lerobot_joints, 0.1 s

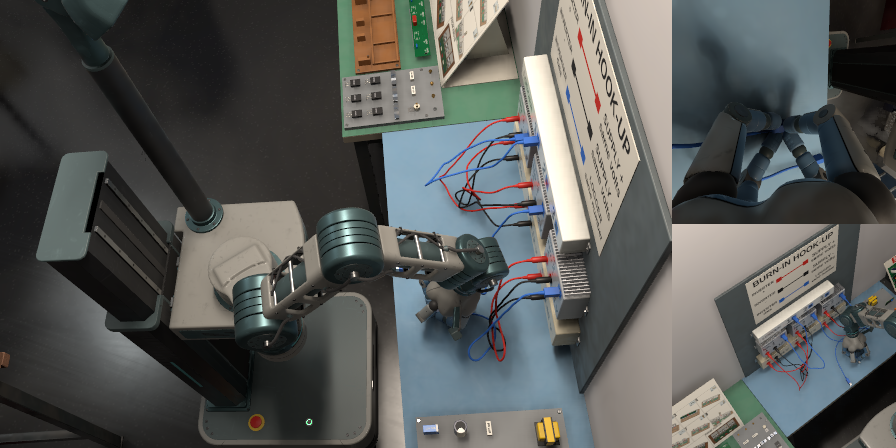R joints 58 -67 36 101 -12 63 -109, 449 -51 20, -36 4 -93, -57 78 25, 10, tips 0 -18 153, 12 0 151, 0 11 151, -16 0 153. Torso joints 527. Base. Camera 469 -579 1377, -15 48 -87, 99 3 -16
{"j1.pos": 58.0, "j2.pos": -67.3, "j3.pos": 36.3, "j4.pos": 101.1, "j5.pos": -12.0, "j6.pos": 62.6, "j7.pos": -109.5, "grip.pos": 6, "thumb_x.pos": 0.0, "thumb_y.pos": -18.0, "thumb_z.pos": 153.2, "index_x.pos": 12.0, "index_y.pos": 0.0, "index_z.pos": 150.9, "middle_x.pos": 0.0, "middle_y.pos": 10.6, "middle_z.pos": 151.0, "ring_x.pos": -16.0, "ring_y.pos": 0.0, "ring_z.pos": 153.1, "t1.pos": 526.9, "forward.pos": 0.0, "left.pos": 0.0, "turn_left.pos": 0.0}

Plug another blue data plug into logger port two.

{"j1.pos": 58.1, "j2.pos": -67.5, "j3.pos": 35.8, "j4.pos": 101.5, "j5.pos": -12.1, "j6.pos": 62.4, "j7.pos": -109.2, "grip.pos": 0, "thumb_x.pos": 0.0, "thumb_y.pos": 3.7, "thumb_z.pos": 140.3, "index_x.pos": -17.0, "index_y.pos": 0.0, "index_z.pos": 128.9, "middle_x.pos": 0.0, "middle_y.pos": -17.2, "middle_z.pos": 129.3, "ring_x.pos": 18.0, "ring_y.pos": 0.0, "ring_z.pos": 127.1, "t1.pos": 526.5, "forward.pos": 0.0, "left.pos": 0.0, "turn_left.pos": 0.0}
